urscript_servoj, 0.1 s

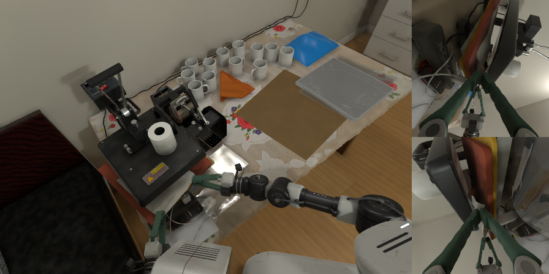R joints 86 -15 -96 57 0 9 -28, 499 412 901, 8 98 -17, -9 -17 -98, 0. L joints -34 60 -19 132 69 -2 -50, 342 513 903, 96 22 -17, 15 13 98, 1. Torso joints 417. Camera 95 205 1779, 57 19 -80, 17 -98 -11
servoj([1.4934, -0.2670, -1.6768, 0.9909, -0.0025, 0.1513, -0.4818]) # right
rq_move(255) # right
servoj([-0.5981, 1.0468, -0.3240, 2.3097, 1.2083, -0.0416, -0.8685]) # left
rq_move(252) # left
set_torso([0.417])

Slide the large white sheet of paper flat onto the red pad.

servoj([1.4936, -0.2660, -1.6766, 0.9924, -0.0023, 0.1504, -0.4815]) # right
servoj([-0.5976, 1.0462, -0.3243, 2.3100, 1.2082, -0.0411, -0.8695]) # left
rq_move(255) # left
